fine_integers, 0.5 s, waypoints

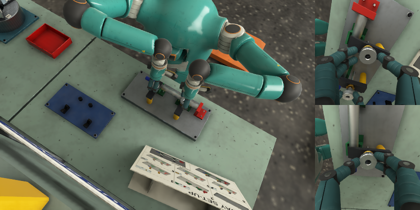R 338 -1 982, 0 0 -100, 100 -4 0, 26, tips 0 -22 145, 12 21 146, -12 22 146. L 366 145 982, 0 0 -100, 98 18 0, 40, tips 0 29 145, 12 -28 146, -12 -28 147. Camera 803 106 1766, -43 -7 -90, -36 93 9
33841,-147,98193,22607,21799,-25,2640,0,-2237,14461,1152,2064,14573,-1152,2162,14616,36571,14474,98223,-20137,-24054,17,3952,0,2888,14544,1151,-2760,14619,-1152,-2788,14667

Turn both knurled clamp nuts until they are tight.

33908,-117,98195,30818,6114,-16,1207,0,-358,13765,1152,780,14183,-1151,564,14116,36521,14454,98201,-4823,-30937,-42,3935,0,2869,14507,1151,-2772,14613,-1151,-2800,14661
